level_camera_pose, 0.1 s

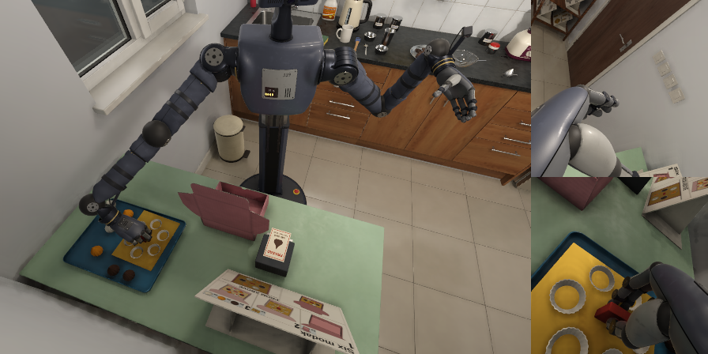R -450 928 391, 0 100 0, 93 0 -36, 8, tips 15 36 124, 24 59 125, 7 59 125, -10 40 63, -21 39 57. L 566 468 615, -51 18 -84, -85 -25 46, 96, tips 15 12 123, 21 -106 124, 4 -106 125, -13 -107 122, -28 -104 102. Base. Camera 970, 1 81 59, 100 -2 0
R387732348500600500593500464008t500500500i500500500m500500500r500500500l500500500 L642617404449518416415475546096t500500500i500500500m500500500r500500500l500500500 B500500500

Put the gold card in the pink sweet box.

R388725348500600500593500463000t501515495i498492497m499493497r500500498l500500498
